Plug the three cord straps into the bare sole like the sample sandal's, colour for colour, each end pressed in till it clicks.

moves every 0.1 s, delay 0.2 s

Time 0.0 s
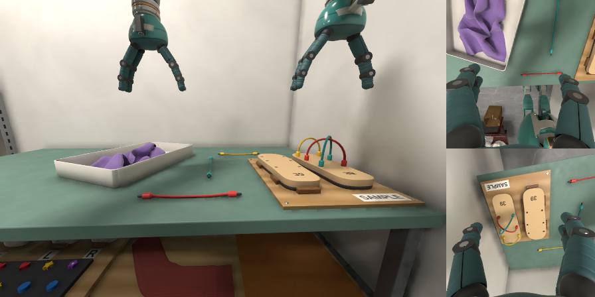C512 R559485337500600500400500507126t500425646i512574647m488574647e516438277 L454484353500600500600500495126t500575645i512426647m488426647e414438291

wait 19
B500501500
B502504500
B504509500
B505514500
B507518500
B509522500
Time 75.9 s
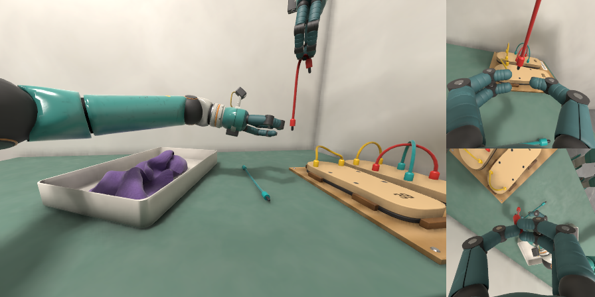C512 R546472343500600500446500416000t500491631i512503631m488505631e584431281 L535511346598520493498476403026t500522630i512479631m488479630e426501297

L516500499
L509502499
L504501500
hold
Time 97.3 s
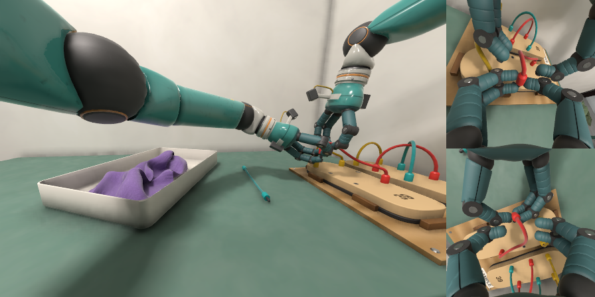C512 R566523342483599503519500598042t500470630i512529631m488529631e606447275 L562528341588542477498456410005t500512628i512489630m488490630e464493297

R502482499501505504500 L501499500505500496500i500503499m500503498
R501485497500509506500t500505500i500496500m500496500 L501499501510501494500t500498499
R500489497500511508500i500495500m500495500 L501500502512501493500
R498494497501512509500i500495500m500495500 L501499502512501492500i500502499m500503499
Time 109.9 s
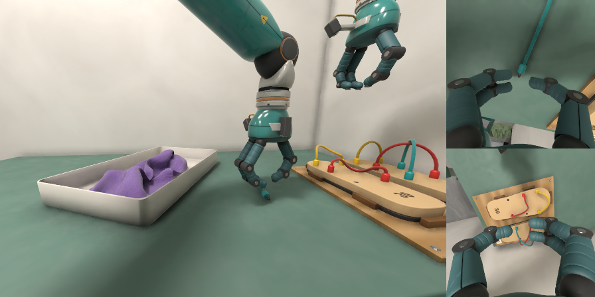C512 R573489334500600500507500600024t500479630i512520630m488520631e605432267 L521537322500600500592500540024t500521629i512480630m488480631e462443295

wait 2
L501508500
L501517500
L501521500
L500519501
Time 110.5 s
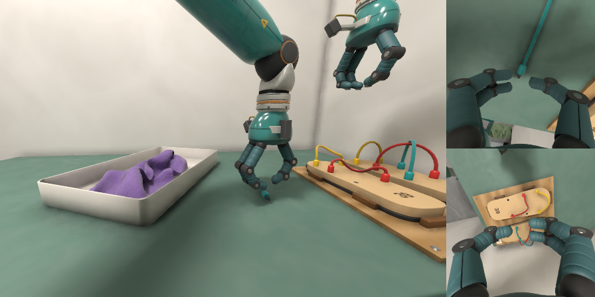C512 R573489334500600500507500600024t500479630i512520630m488520631e605432267 L521539322500600500592500540024t500521629i512480630m488480631e462443295

L500514500
L500509499
hold
hold
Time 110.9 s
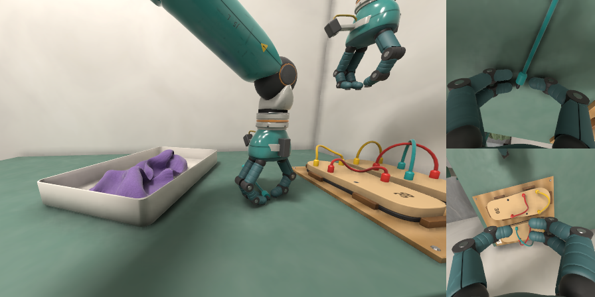C512 R573489334500600500507500600024t500479630i512520630m488520631e605432267 L522546322500600500591500540024t500521629i512480630m488480630e464448296

L500503500500500500500i500500501
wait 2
L500504500t500495501i500504501m500504501
hold
Li500504501m500504501
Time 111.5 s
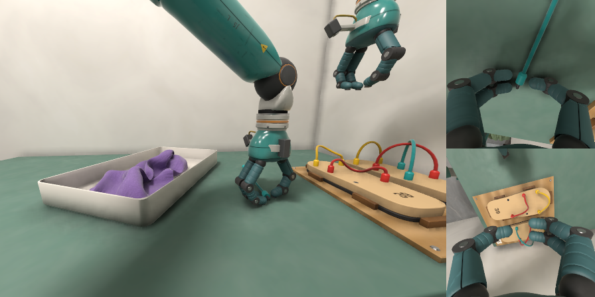C512 R573489334500600500507500600024t500479630i512520630m488520631e605433268 L522546322500600500591500540024t500521629i512480630m488480630e464448296

Lt500497500i500505500m500505500
hold
Lt500498500i500505500m500505500
Lt500498501i500504501m500504501
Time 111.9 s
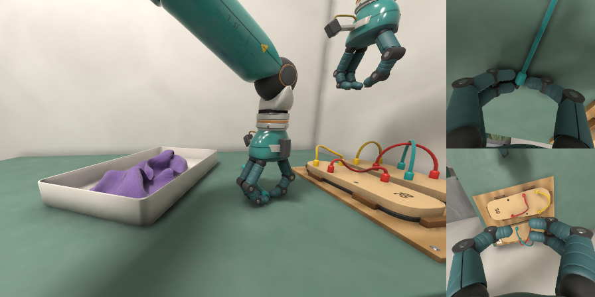C512 R573489334500600500507500600024t500479630i512520630m488520631e605433268 L522546322500600500591500540014t500516629i512485630m488485630e464448296

Lt500497501i500504501m500504501
Lt500497501i500504501m500504501
Lt500500499i500501500m500501500
L500500499t500495497i500504498m500504498
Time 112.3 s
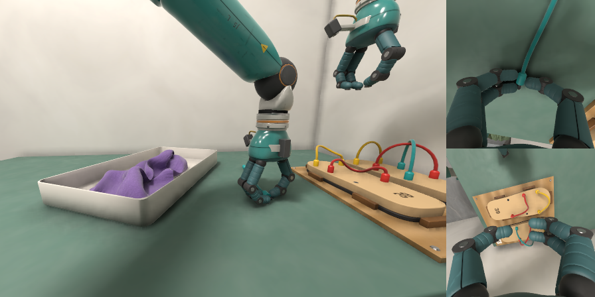C512 R573489334500600500507500600024t500479630i512520630m488520631e605433268 L522546322500600500591500540009t500514629i512488630m488488630e464448297

L500493499t500491493i500508495m500507495
L500474500500501500500t500489493i500509495m500508495
L500455500501503500500t500489494i500510495m500509495
L501449500503511500500m500509496
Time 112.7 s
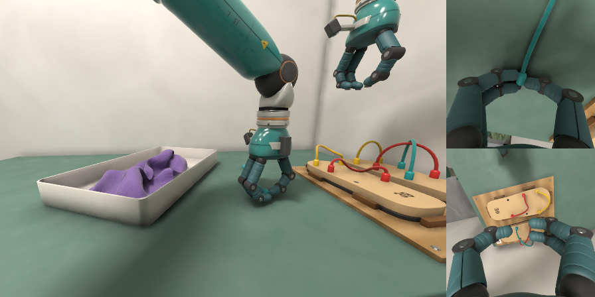C512 R573489334500600500507500600024t500479630i512520630m488520631e605432267 L522544322500600500592500540006t500513628i512490630m488490629e463447296

L502452501504519500500
L502457502505524500500e491478492
L502460503505525499500e491478491
L503460503505526499500e491481492
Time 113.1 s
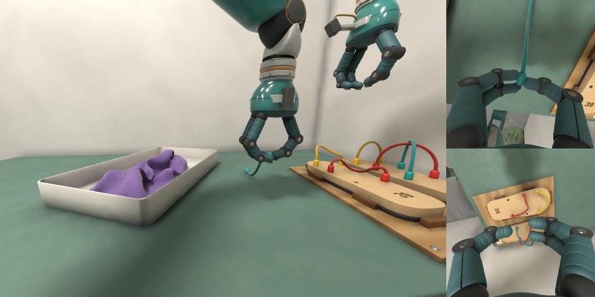C512 R573489334500600500507500600024t500479630i512520630m488520631e605432267 L522523323501600505598498521005t500512628i512490630m488490630e459437293

L503463502506526499500e487487495
L502472502506526498500e485492498
L502481503506525496500e482494499
L502488503507525494500
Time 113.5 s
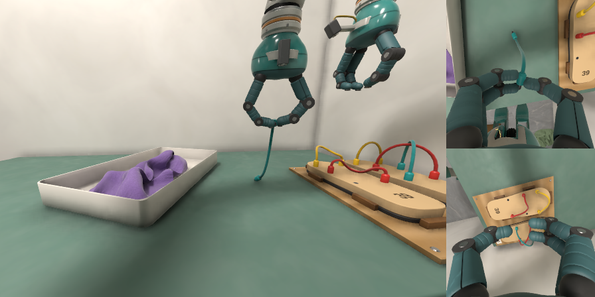C512 R573490334500600500507500600024t500479630i512520630m488520631e605432267 L524507324506599512598496482005t500512628i512490630m488490630e455429290

L502492503507525492500
L502494504506525492500
L503494504506524492500
L503495504506524492500
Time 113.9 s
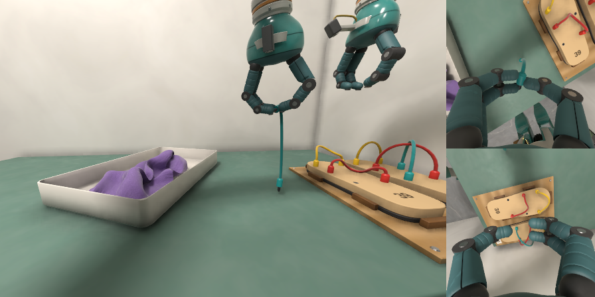C512 R573489334500600500507500600024t500479630i512520630m488520631e605433267 L525501325521596517584492447005t500512628i512490630m488490630e446428290

L502494503507525492500
L502494504507525491500
R498500500500501501500 L502496504505524490500e479518507
R488500499501503507500 L503499504503522486500t500490495i500510494
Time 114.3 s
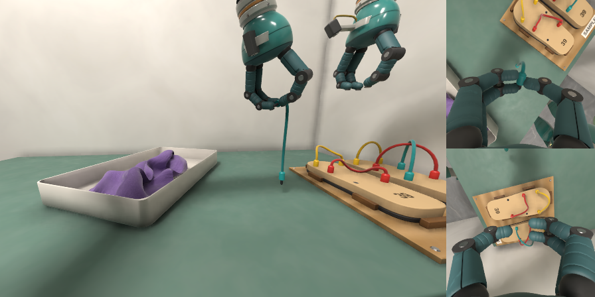C512 R573489334500600500507500600024t500479630i512520630m488520631e605433267 L526499327538591516558490419005t500512628i512490630m488490630e436433293

R478501498502505514500 L503500505502521483500
R474502496502506517500 L502503505500520482500
R473500496503507517500 L502502506500519481500
R473500496503507517500 L503502505500519481500
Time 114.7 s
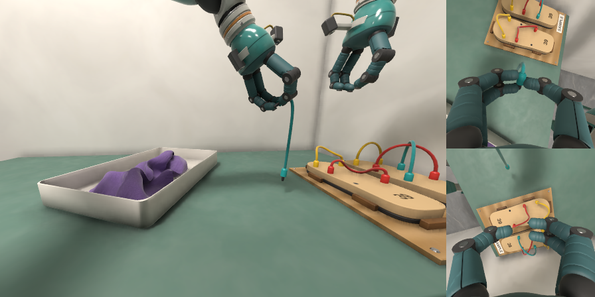C512 R566490334487599502512499599024t500479630i512520630m488520631e607434266 L528498328560580504527485405005t500512628i512490630m488490630e426444297

R472501496503507518500e511505491 L503502505500519480500
R470502497503506517500e509504492 L503503505499517479500
R466503497502506515500 L503505505498514478500
R462504497501504510500 L503506505497509475500
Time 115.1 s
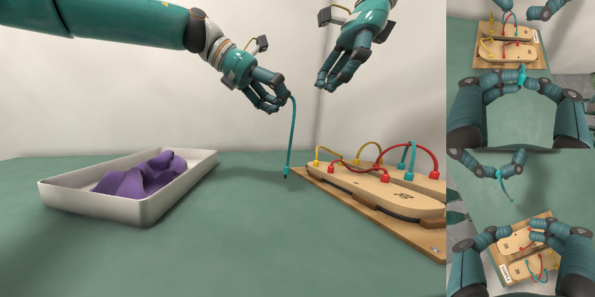C512 R554490332463592509523499597024t500479630i512520630m488520631e612436263 L530498330578560485495482402005t500512628i512490630m488490630e420464300

R462507498501502505500 L502508504495503475500
R470506499 L501506503495500480500
R481504499 L501503502496499487500
R491501499 L501502500498500494500
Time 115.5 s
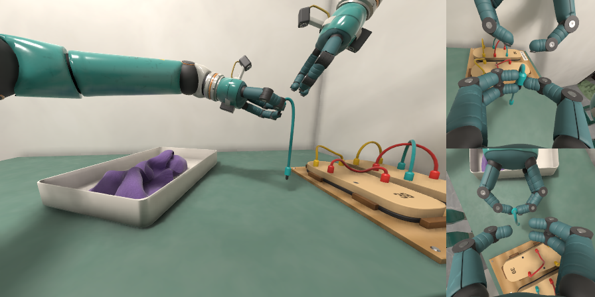C512 R538492332453587514528500596024t500479630i512520630m488520631e612437264 L531500332592529474479481404005t500512628i512490630m488490630e420486300

L501501500499500498500
R500500500
hold
hold
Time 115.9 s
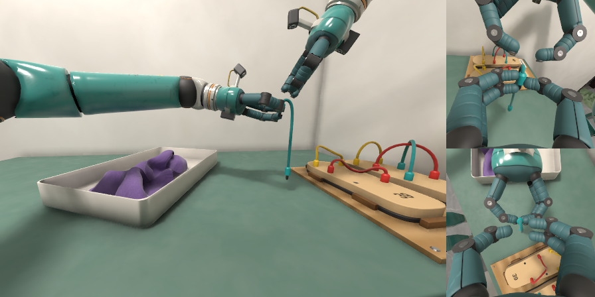C512 R534492331452587514528500596024t500479630i512520630m488520631e609437266 L531501332594520473477480405005t500512628i512490630m488490630e420494299

hold
hold
Li500511493
R500501501499498500500
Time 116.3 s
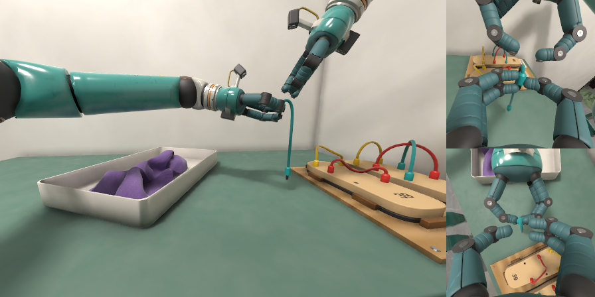C512 R534492331452587514528500596024t500479630i512520630m488520631e610437266 L531501332594520473477480405005t500512628i512490630m488490630e420494299

R501504503498492500500e495503507
R501507504497487500500t500507500i500495500m500495500e491505512
R499509503497488500500
R497510502498492500500i500495500m500495500
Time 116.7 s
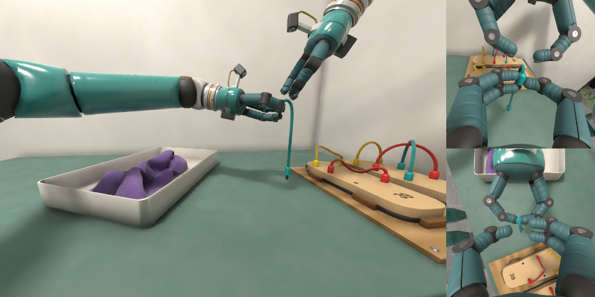C512 R535494332452587508520502598024t500479630i512520630m488520631e609438268 L531501332594521474477480405005t500512628i512490630m488490630e420494299

R497508501t500504500i500495500m500495500
R498504500i500495500m500495500
Rt500503500i500495500m500495500
R499501500t500503499i500495500m500495500
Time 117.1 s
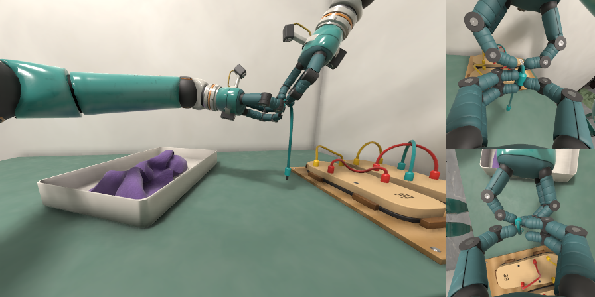C512 R534497333451587501510504599010t500486630i512514631m488514631e606440272 L531501332594520473477480405005t500512628i512490630m488490630e420494298

Rt500504499i500495500m500495500
Rt500504500i500495500m500495500
Rt500504500i500495500m500495500
Rt500504500i500495500m500494500 L500500499
